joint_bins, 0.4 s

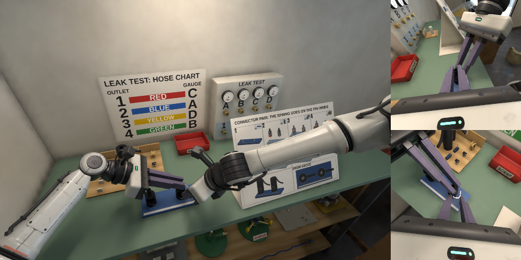R joints 97 36 -124 108 -129 36 -118, 532 -90 48, 47 32 -82, 56 -83 -1, 24. L joints 46 14 -42 67 89 -67 -65, 549 -61 83, 3 -86 -51, -100 -3 0, 12. Torso joints 390. Base. Camera 156 -20 557, 80 -19 -56, -23 -97 0

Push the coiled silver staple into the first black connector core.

129 127 128 127 130 128 127 37 128 128 128 128 128 128 128 16 128 128 128 128
